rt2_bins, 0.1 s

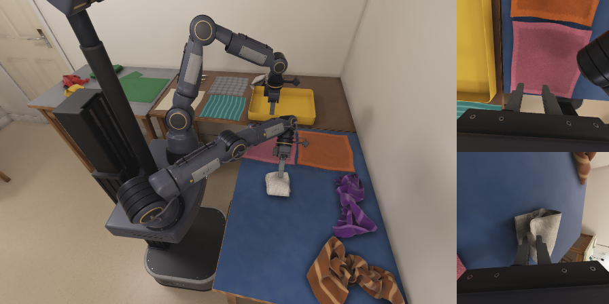R 499 96 839, -6 -74 -67, -4 -67 74, 11. L 451 369 980, 0 0 -100, -7 -100 0, 33. Base. Camera 387 -501 1589, -13 68 -72, 99 13 -5

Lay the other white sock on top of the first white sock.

0 128 128 128 128 128 128 201 128 128 128 128 128 128 179 128 128 128
